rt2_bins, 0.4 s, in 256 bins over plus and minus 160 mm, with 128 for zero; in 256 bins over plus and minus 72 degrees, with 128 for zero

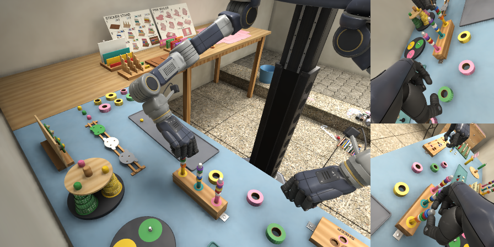R 587 -4 942, 0 3 -100, -22 97 3, 3, tips 18 34 106, 18 61 108, 6 43 74, -10 40 66, -22 39 60. L 471 320 942, 1 -2 -100, -66 75 -2, 11, tips 18 -29 106, 17 -65 108, 7 -44 74, -10 -40 66, -22 -39 60. Base. Camera 907 356 1444, -53 -58 -62, -74 67 0

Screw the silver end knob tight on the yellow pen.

0 128 128 128 127 128 111 250 128 128 128 128 126 127 128 128 126 128 128 127 129 129 127 128 128 128 128 128 128 226 128 128 128 128 128 128 128 128 128 128 128 128 128 128 128 128 128 128
